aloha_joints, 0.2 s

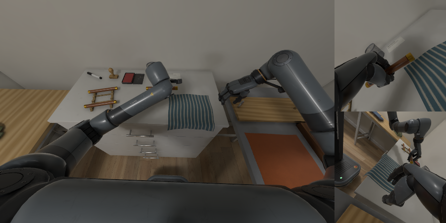R joints 20 63 -6 107 103 -92 -58, 493 -295 967, 0 0 -100, -1 100 0, 43, tips 17 17 124, 26 77 125, 6 76 124, -13 40 67. L joints 39 27 -46 109 16 -95 63, 581 45 938, 0 1 -100, -100 -8 0, 0, tips 17 -45 122, 25 -58 124, 6 -56 123, -14 -43 56. Torso joints 650. Base. Head 2 55. Camera 123 2 1394, 57 2 -82, 3 -100 0
[0.685, 0.476, -0.804, 1.902, 0.272, -1.654, 1.100, 0.00, 0.017, -0.045, 0.122, 0.025, -0.058, 0.124, 0.006, -0.056, 0.123, -0.014, -0.043, 0.056, 0.349, 1.101, -0.099, 1.876, 1.800, -1.613, -1.011, 0.45, 0.017, 0.017, 0.124, 0.026, 0.077, 0.125, 0.006, 0.076, 0.124, -0.013, 0.040, 0.067, 0.650, 0.000, 0.000, 0.000, 0.032, 0.959]

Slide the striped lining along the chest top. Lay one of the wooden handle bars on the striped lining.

[0.748, 0.368, -0.874, 1.802, 0.241, -1.648, 1.135, 0.00, 0.017, -0.049, 0.121, 0.025, -0.055, 0.123, 0.006, -0.056, 0.123, -0.013, -0.043, 0.056, 0.348, 1.101, -0.098, 1.875, 1.801, -1.613, -1.011, 0.45, 0.017, 0.017, 0.124, 0.026, 0.077, 0.125, 0.006, 0.077, 0.125, -0.013, 0.039, 0.067, 0.650, 0.000, 0.000, 0.000, 0.032, 0.959]
